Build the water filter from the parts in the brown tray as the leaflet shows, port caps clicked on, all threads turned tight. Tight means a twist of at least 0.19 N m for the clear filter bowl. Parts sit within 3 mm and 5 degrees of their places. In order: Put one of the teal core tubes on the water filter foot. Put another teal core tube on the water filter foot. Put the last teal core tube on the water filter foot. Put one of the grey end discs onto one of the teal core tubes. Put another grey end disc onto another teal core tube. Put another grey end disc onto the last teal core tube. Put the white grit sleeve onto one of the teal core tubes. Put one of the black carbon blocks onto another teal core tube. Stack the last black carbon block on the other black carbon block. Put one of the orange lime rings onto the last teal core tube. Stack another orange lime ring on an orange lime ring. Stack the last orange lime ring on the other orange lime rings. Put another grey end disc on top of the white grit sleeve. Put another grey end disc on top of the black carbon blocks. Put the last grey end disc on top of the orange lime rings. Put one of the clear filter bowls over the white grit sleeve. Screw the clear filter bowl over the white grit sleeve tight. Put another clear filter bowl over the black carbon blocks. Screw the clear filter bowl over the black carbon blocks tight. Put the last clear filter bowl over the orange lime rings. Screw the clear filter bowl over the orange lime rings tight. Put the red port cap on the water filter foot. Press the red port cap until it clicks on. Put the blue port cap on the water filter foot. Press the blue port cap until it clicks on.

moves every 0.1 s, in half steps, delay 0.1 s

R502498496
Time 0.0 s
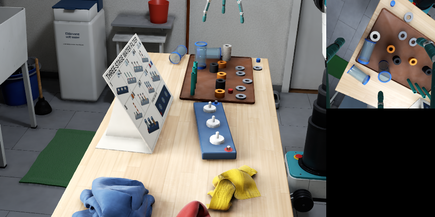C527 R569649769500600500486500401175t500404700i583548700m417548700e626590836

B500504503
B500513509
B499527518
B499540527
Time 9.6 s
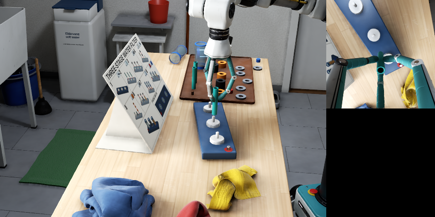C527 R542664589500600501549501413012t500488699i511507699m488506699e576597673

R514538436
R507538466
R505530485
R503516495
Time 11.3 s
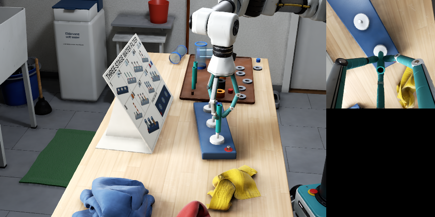C527 R543673579500600499549499413012t500488699i511506699m489507699e578602662

R503518499
R503520499
R503520499
R503518499
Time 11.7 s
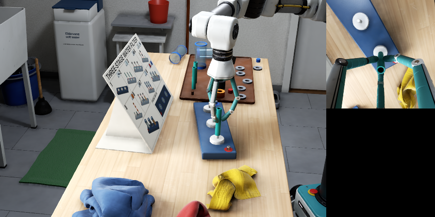C527 R543676579500600499549499413012t500488699i511506699m489507699e578604662

R503516499i492496498
hold
hold
hold
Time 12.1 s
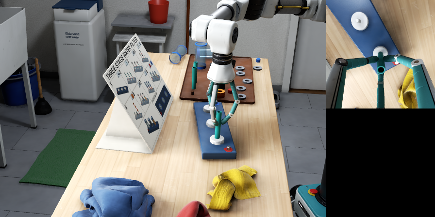C527 R543679579500600500549499413012t500488699i511506700m489507699e577605662

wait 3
R503500499
hold
hold
Rt500503500i496498499m504497499
R503498499t500499500i500500501m500500501
Ri501500500m499501500
R503494499t500499500i501501500m499501500
R503484499t500498500i502501499m498501499
R503468499t500497500i503502500m498501500
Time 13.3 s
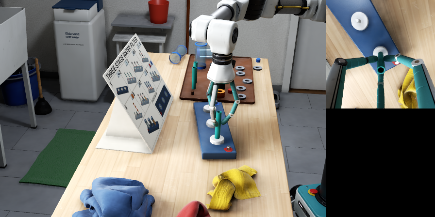C527 R543679579500600499549499413016t500486700i512507700m487508700e577605662

R503442499t500493500i506503500m495503500
R503420503
R500406529502498501500
R496406560
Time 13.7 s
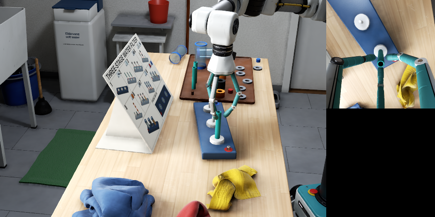C527 R543670579500600499549499413029t500479700i518510700m482510700e578602662

R491430600
R488458627500496500500
R485484645e473480644
R485498652501494498500e478492646
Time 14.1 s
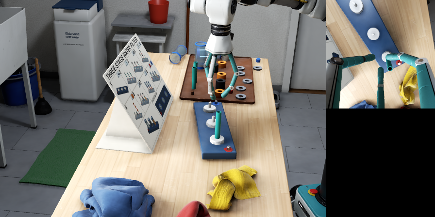C527 R542660593499600500550500414029t500479700i519511700m482511700e576595674

R486502654501494498500
R487504653501494498500
R485504652501494498500
R485506652501494498500
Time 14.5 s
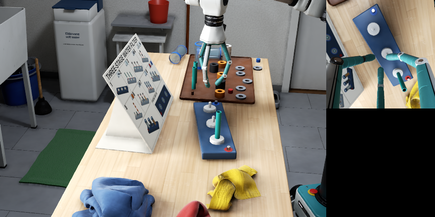C527 R540661617500600499553500415029t500479700i519511700m482511700e574594697

R485506652500494500500
R485506652502494501500
R487506653502494501500
R485504652503494499500
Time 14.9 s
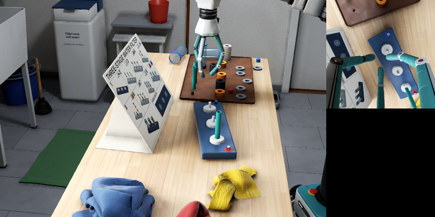C527 R537662641500600499556499417029t500479700i519511700m482511700e576595719

R487506653503494499500
R484506653501494498500e545514611
R484506653500494500500
R485506652500494500500
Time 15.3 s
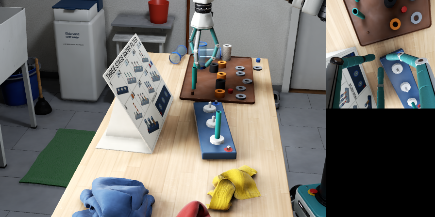C527 R535663665500600499558499419029t500479700i519511700m482511700e582598737

R487514646
R488522635503496499500
R489536609
R492548580502498501500
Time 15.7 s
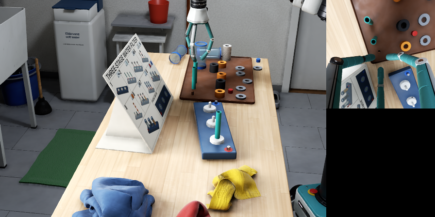C527 R533665685500600499560499420029t500479700i519511700m482511700e591601753

R497548545
R501540522
R503524508
hold
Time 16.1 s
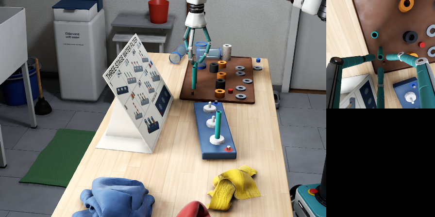C527 R532673695500600500561500421029t500479700i519511700m482511700e595605758

R503504497
hold
hold
hold
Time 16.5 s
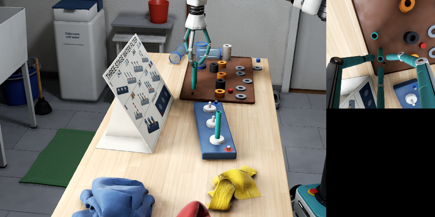C527 R532674696500600500561500421029t500479700i519511700m482511700e595605759

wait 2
R503496499
hold
R501494498
hold
R502496496
hold
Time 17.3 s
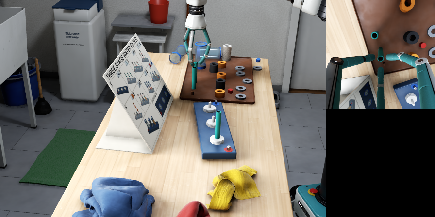C527 R532674696500600500561500421029t500479700i519511700m482511700e595605759

hold
R503508499
R503520499
R503540499
R503554499e499514502
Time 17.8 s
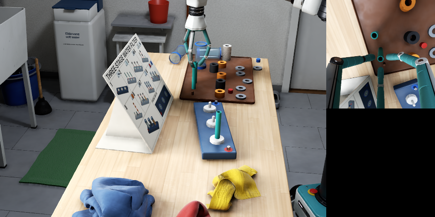C527 R532675695500600500561500421029t500479700i519511700m482511700e595606759

R503558499e499516502
R503556499e499516502
R503544497e499518502
R504534500
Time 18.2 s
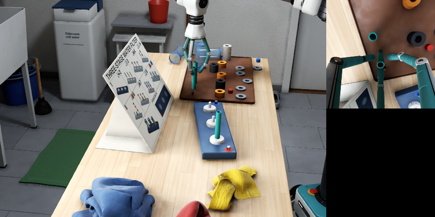C527 R532684695500600500561500421029t500479700i519511700m482511700e595608759

R503518499
hold
hold
hold
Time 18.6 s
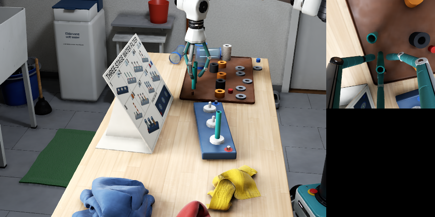C527 R532688696500600500561500421029t500479700i519511700m482511700e595609759

hold
Rt500505500i495497500m505497500
hold
Rt500505500i495497500m505497500
Rt500505500i495497500m505497500
Rt500505500i495497500m505497500
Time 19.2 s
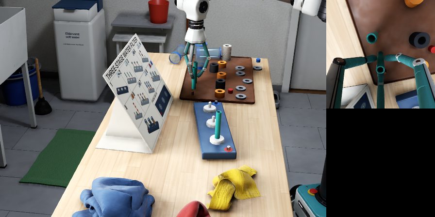C527 R532688696500600500561500421020t500484700i514508700m486508700e595609759

Rt500505500i495497500m505497500
Rt500503499i495497498m505497498
Rt500506497i492495496m508495496
R503492497
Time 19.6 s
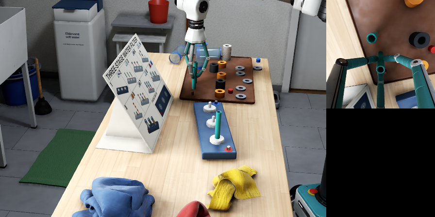C527 R532688696500600500561500421013t500487700i511506700m489506700e595609759

R503478497i492496497m507496497
R503456495
R503434488
R506424468
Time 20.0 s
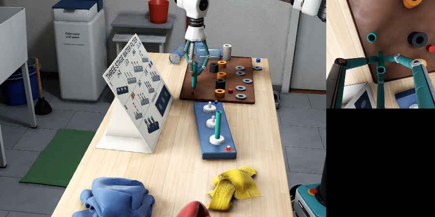C527 R533685695500600500561500421012t500487699i511506700m489506700e595609759

R511424433
R516434399
R521450375
R523464365
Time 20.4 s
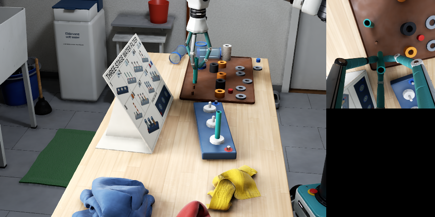C527 R534674685500600500561500421012t500487699i511506700m489506700e592605755

R523472361e451478411
R524476359
R524478359
R524478359
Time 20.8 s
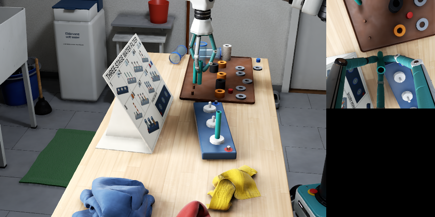C527 R536670664500600500561500421012t500487699i511506700m489506700e584601742

R522478358500500500500
R524478357
R524478357
R524478359
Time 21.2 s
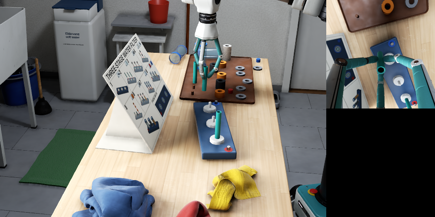C527 R539667643500600500561500421012t500487699i511506700m489506700e577598725

R524478359
R523482361
R524490363
R520506381e498498391
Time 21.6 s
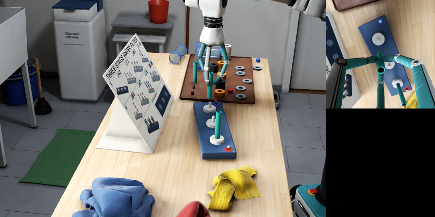C527 R541664624500600501561500421012t500487699i511506700m489506700e574596706

R517526406t500504499e499508416
R512536437e499514445
R507536466e496520470
R505528485
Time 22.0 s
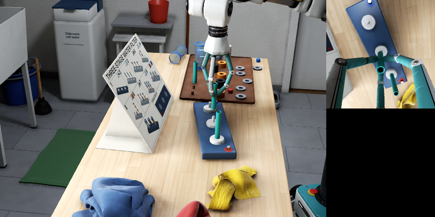C527 R543668607500600501561500421013t500487699i511506700m489506700e573597691

hold
hold
hold
hold
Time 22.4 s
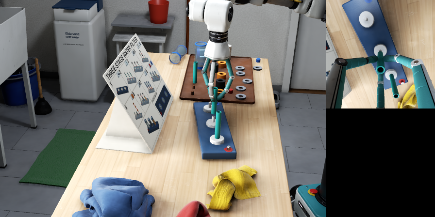C527 R543671606500600500561500421013t500487699i511506700m489506700e573598690

hold
R503504499
R503508499
R503512499
R503512499
R503514499
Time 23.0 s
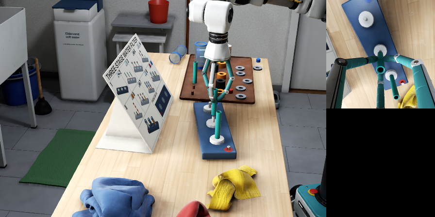C527 R543672606500600500561500421013t500487699i511506700m489506700e573599690

R503514499
R503516499
R503518497
R503520497
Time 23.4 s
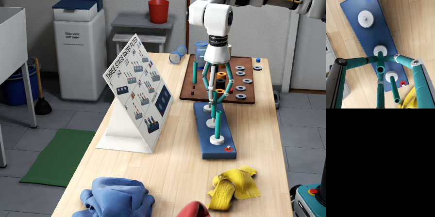C527 R543674606500600500561500421013t500487699i511506700m489506700e572600690

R503520499
R503518499
R503516499
Ri493495497m508496497
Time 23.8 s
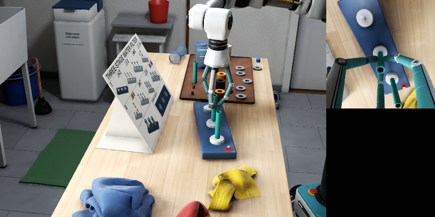C527 R543677606500600500561500421013t500487699i511506700m489506700e572602690

hold
hold
hold
hold
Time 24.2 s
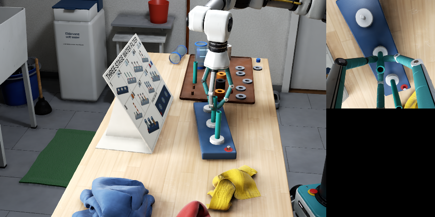C527 R543679606500600500561500421012t500487699i511506700m489506699e572603690

Rt500502500i496498499m504498499
R503498499t500501500i500500501m500500501
R503496499t500499500i501501500m499501500
R503494499t500498500i501501500m499501500
R503482499i502501499m498501499
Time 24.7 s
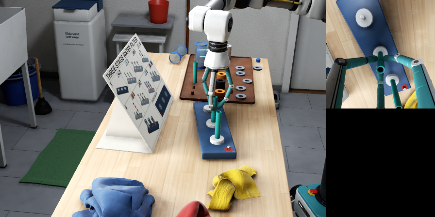C527 R543679606500600500561500421015t500486700i512506700m488507700e572603690

R503468499t500497500i502501500m498501500
R503442499t500494500i506504500m494503500
R501420503
R499406526
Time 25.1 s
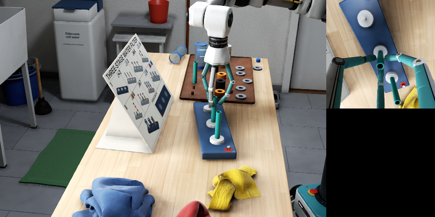C527 R543675606500600500561500421022t500482700i515508700m485509700e572601690

R497406558
R492430598
R489458627
R486484644
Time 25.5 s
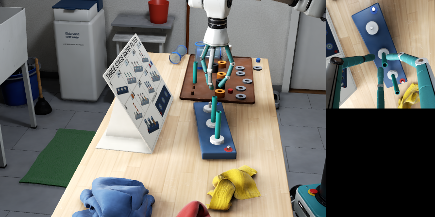C527 R542661615500600500561500421030t500479700i519511700m482510700e573594697

R486496650
R487502651
R487506651
R487506651
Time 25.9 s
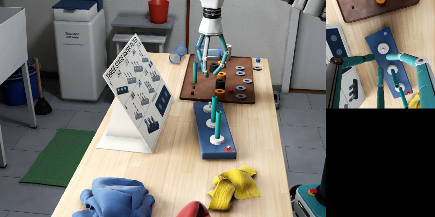C527 R540660638500600500561500421030t500479700i519511700m482510700e576595717

R487508653
R487506653e548512619
R487506653
R487506653
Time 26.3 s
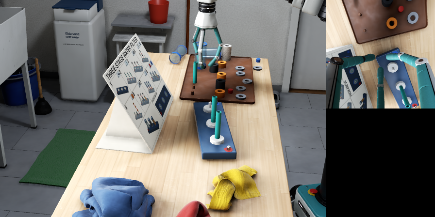C527 R539662659500600500561500421030t500479700i519511700m482510700e582597737

R489508652
R487508653
R487508651
R487514646
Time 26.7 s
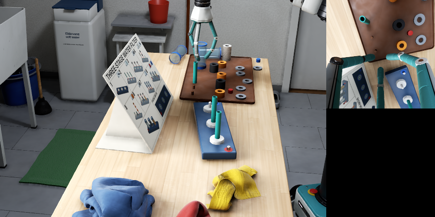C527 R536663686500600500561500421030t500479700i519511700m482510700e591600753

R488522635
R492538609
R494548579
R499548546
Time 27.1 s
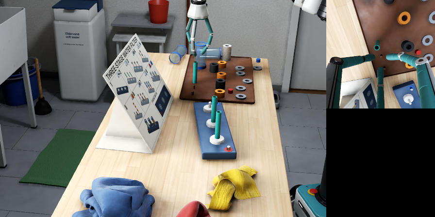C527 R535667706500600500561500421030t500479700i519511700m482510700e601604764

R501540521e513512515
hold
R502510501
hold
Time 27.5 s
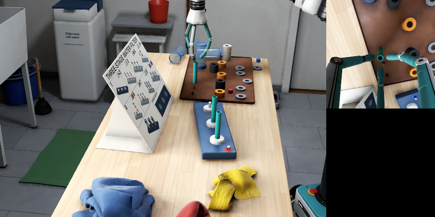C527 R535674710500600500561500421030t500479700i519511700m482510700e603606767

hold
hold
R502508496
R502520496
R503540497
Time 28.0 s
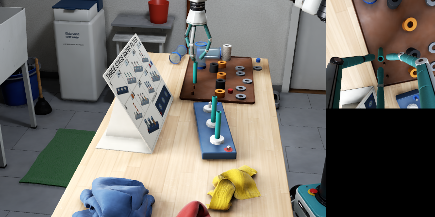C527 R535675710500600500561500421030t500479700i519511700m482510700e603606767

R503554497
R503560497
R503556499
R503546499
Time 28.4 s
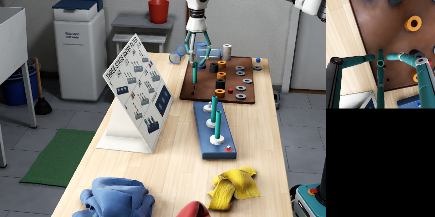C527 R535683710500600500561500421030t500479700i519511700m482510700e603609767

R503532499
hold
hold
hold
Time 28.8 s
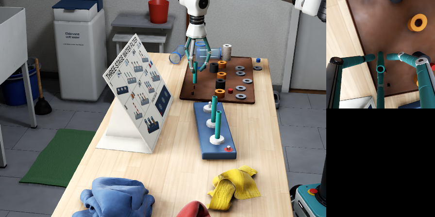C527 R535688710500600500561500421030t500479700i519511700m482510700e603611767

hold
Rt500504500i497498500m503498500
Rt500506500i495497500m505497500
Rt500506500i495497500m505497500
Rt500506500i495497500m505497500
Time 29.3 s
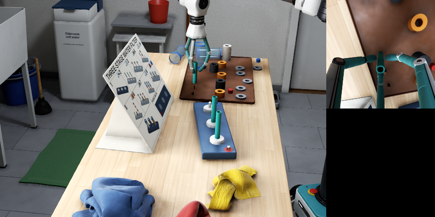C527 R535688710500600500561500421023t500482700i516509700m484509700e603611767

Rt500506500i495497500m505497500
Rt500506500i495497500m505497500
Rt500503498i496498498m504498498
Rt500506497i491495496m508495496
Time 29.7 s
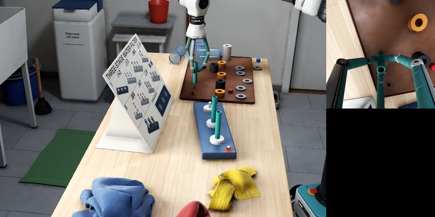C527 R535688710500600500561500421014t500488700i512507701m488507701e603611767

hold
R503484499
R502466496i492496497m507496497
R503438488
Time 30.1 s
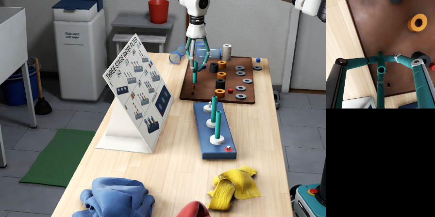C527 R535688710500600500561500421012t500488699i511507700m489506699e603611767

R506422474
R511418439e476466471
R515426401
R520440371
